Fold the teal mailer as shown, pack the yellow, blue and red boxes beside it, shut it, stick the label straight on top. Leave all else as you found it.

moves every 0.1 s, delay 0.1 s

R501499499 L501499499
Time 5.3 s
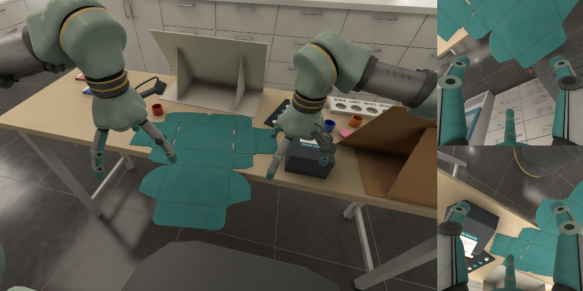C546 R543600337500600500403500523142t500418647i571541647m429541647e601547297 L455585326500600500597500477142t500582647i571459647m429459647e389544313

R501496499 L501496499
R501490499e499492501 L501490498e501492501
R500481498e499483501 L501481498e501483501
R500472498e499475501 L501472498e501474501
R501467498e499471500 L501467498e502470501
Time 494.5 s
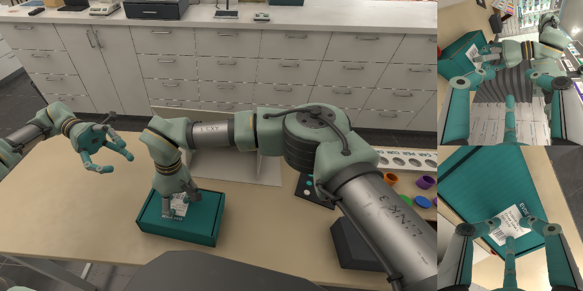C546 R470635324497600495405496469037t500474647i523513647m477513647e538560309 L436604339586513451528408526059t500537647i532481646m468481646e381582298

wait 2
Rt500499500
R500501498
R500495498t500499501m499500500
R501490501t500499501i501500499
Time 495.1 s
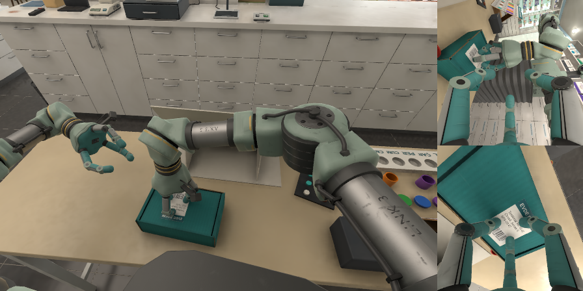C546 R470635324498600495405496469037t500473646i523513647m477513647e538560309 L436604339586513451528408526059t500537647i532481646m468481646e381582298

R502488507
R504491512i500501500
R505497514t500501500i500500501m501500500
R504502512
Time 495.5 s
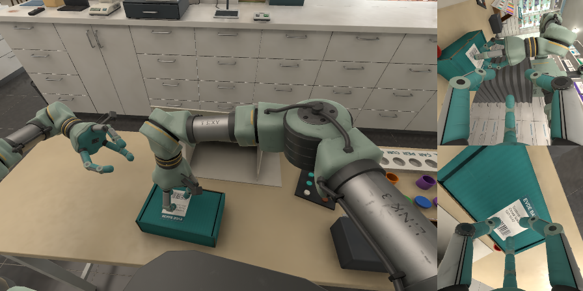C546 R471632328497600495405496469038t500473647i523514646m476513647e538558309 L436604339586513451528408526059t500537647i532481646m468481646e381582298

R503506506
R501507501
R501506499
R500505498
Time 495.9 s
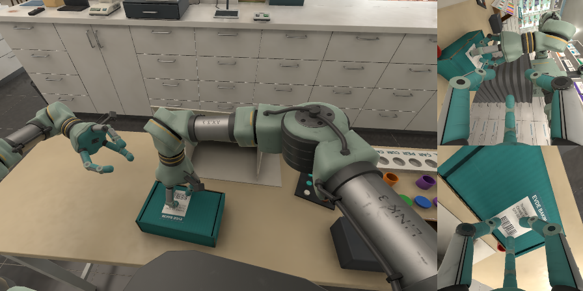C546 R471635330497600495405496469037t500474647i523513647m477513647e537560309 L436604339586513451528408526059t500537647i532481646m468481646e381582298

R501504498
R501505498t500499500
Rt500499500
R500504498t500498500
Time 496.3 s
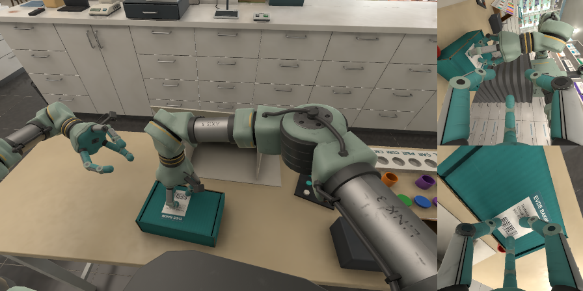C546 R471635330498600495405496469037t500474646i523513647m477513646e537560309 L436604339586513451528408526059t500537647i532481646m468481646e381582298

Rt500497500i499501499m499500500
R500500498t500497501m499501500
R501494498t500498502
R504485496501500500500t500498503i500501501m499502502
R508476492503500500500t500500502i500500501m500501501
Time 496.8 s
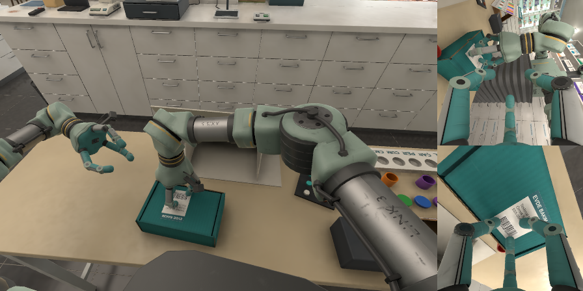C546 R471634330498600495405496469039t500471648i522514646m476514647e538559309 L436604339586513451528408526059t500537647i532481646m468481646e381582298

R515470487504500499500t500501500
R522471482504500499500t500502499i500499500m501499499
R528473479
R531475477t500501499
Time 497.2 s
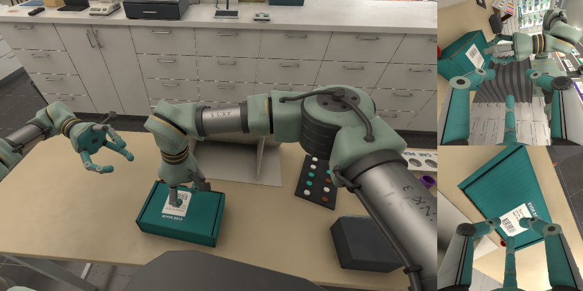C546 R478624325498600500405499469037t500473647i523513647m477514647e546551310 L436604339586513451528408526059t500537647i532481646m468481646e381582298

R527479480500500500500
R516488487
R506495494
hold
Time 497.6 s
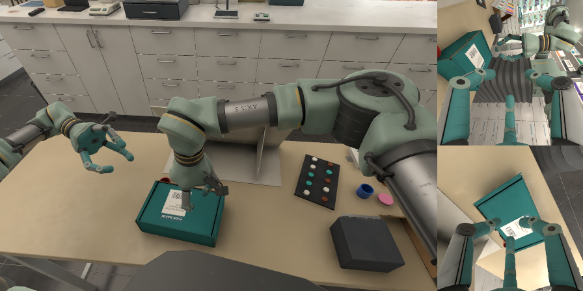C546 R484619320498600501405498469037t500474647i523513647m477513646e554547310 L436604339586513451528408526059t500537647i532481646m468481646e380582298

hold
hold
hold
hold
L503498497
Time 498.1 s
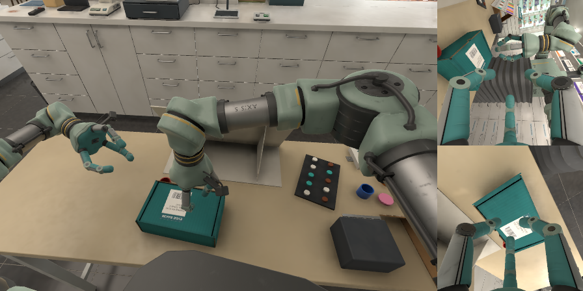C546 R484619320498600500405499469037t500474647i523513647m477513646e554547310 L436604339586513451528408526059t500537647i532481646m468481646e381582298

R501499498
L502498497
hold
hold
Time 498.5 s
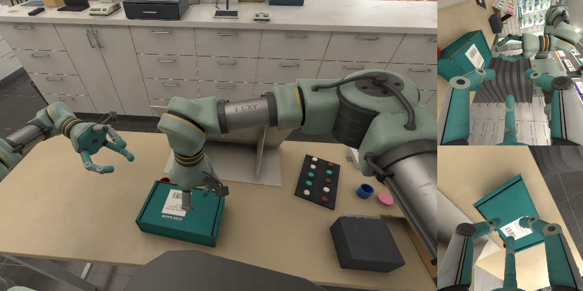C546 R484619320499600500405499469037t500474647i523513647m477513646e554547310 L436604339586513451528408526059t500537647i532481646m468481646e380582298

R514484496t500474500i523513500m477513500 L493494493t500508500i507496500m493496500
R528470493t500472500i524514500m476514500 L485491489t500517500i514492500m486492500
R541464489 L479488485m487493500
R546469484 L478488484
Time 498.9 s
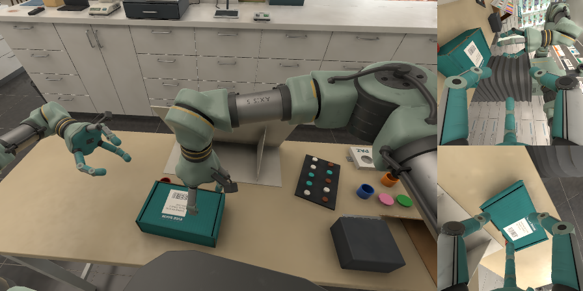C546 R492612318498600500405499469086t500448647i544525647m456525647e562541309 L432602336586513451528408526085t500552647i543475647m457475647e378580295

R550478480 L478487484
R553484477 L478488485
R555488476 L478488486
R556488476 L479489486
